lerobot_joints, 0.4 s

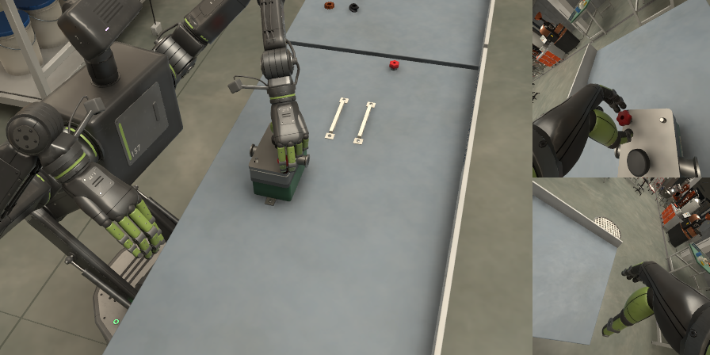R joints 138 69 -84 102 -83 106 -146, 379 -355 355, 0 0 -100, 100 0 0, 96, tips 15 -12 123, 21 106 124, 4 106 125, -13 107 122, -28 104 102. L joints 141 40 -134 119 113 -33 13, 424 95 137, 0 1 -100, -63 78 1, 40, tips 15 -19 124, 24 -74 125, 6 -74 125, -10 -41 66, -21 -39 60. Torso joints 282. Base. Camera 916 -759 1092, -38 59 -72, 88 48 -7
{"right_j1.pos": 137.9, "right_j2.pos": 69.2, "right_j3.pos": -83.5, "right_j4.pos": 101.5, "right_j5.pos": -82.6, "right_j6.pos": 105.6, "right_j7.pos": -146.4, "right_grip.pos": 100, "right_thumb_x.pos": 15.0, "right_thumb_y.pos": -12.0, "right_thumb_z.pos": 123.1, "right_index_x.pos": 21.1, "right_index_y.pos": 105.6, "right_index_z.pos": 124.2, "right_middle_x.pos": 4.0, "right_middle_y.pos": 106.3, "right_middle_z.pos": 125.3, "right_ring_x.pos": -12.5, "right_ring_y.pos": 106.7, "right_ring_z.pos": 121.6, "right_little_x.pos": -28.1, "right_little_y.pos": 104.4, "right_little_z.pos": 102.2, "left_j1.pos": 141.1, "left_j2.pos": 39.8, "left_j3.pos": -133.7, "left_j4.pos": 119.1, "left_j5.pos": 112.8, "left_j6.pos": -33.4, "left_j7.pos": 12.9, "left_grip.pos": 42, "left_thumb_x.pos": 14.8, "left_thumb_y.pos": -19.0, "left_thumb_z.pos": 124.1, "left_index_x.pos": 23.5, "left_index_y.pos": -74.2, "left_index_z.pos": 125.2, "left_middle_x.pos": 6.0, "left_middle_y.pos": -74.5, "left_middle_z.pos": 125.1, "left_ring_x.pos": -10.0, "left_ring_y.pos": -40.6, "left_ring_z.pos": 65.8, "left_little_x.pos": -21.3, "left_little_y.pos": -38.7, "left_little_z.pos": 60.0, "t1.pos": 282.2, "forward.pos": 0.0, "left.pos": 0.0, "turn_left.pos": 0.0}

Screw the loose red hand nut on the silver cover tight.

{"right_j1.pos": 137.9, "right_j2.pos": 69.2, "right_j3.pos": -83.5, "right_j4.pos": 101.6, "right_j5.pos": -82.6, "right_j6.pos": 105.6, "right_j7.pos": -146.4, "right_grip.pos": 100, "right_thumb_x.pos": 14.9, "right_thumb_y.pos": -12.0, "right_thumb_z.pos": 123.1, "right_index_x.pos": 21.1, "right_index_y.pos": 105.6, "right_index_z.pos": 124.3, "right_middle_x.pos": 3.9, "right_middle_y.pos": 106.3, "right_middle_z.pos": 125.3, "right_ring_x.pos": -12.6, "right_ring_y.pos": 106.7, "right_ring_z.pos": 121.6, "right_little_x.pos": -28.2, "right_little_y.pos": 104.3, "right_little_z.pos": 102.2, "left_j1.pos": 151.4, "left_j2.pos": 27.1, "left_j3.pos": -141.5, "left_j4.pos": 125.8, "left_j5.pos": 89.0, "left_j6.pos": -34.4, "left_j7.pos": 71.6, "left_grip.pos": 42, "left_thumb_x.pos": 14.7, "left_thumb_y.pos": -19.2, "left_thumb_z.pos": 124.1, "left_index_x.pos": 23.3, "left_index_y.pos": -74.4, "left_index_z.pos": 125.2, "left_middle_x.pos": 6.0, "left_middle_y.pos": -74.4, "left_middle_z.pos": 125.1, "left_ring_x.pos": -10.1, "left_ring_y.pos": -40.7, "left_ring_z.pos": 65.3, "left_little_x.pos": -21.0, "left_little_y.pos": -38.6, "left_little_z.pos": 60.0, "t1.pos": 282.6, "forward.pos": 0.1, "left.pos": -0.1, "turn_left.pos": 0.0}
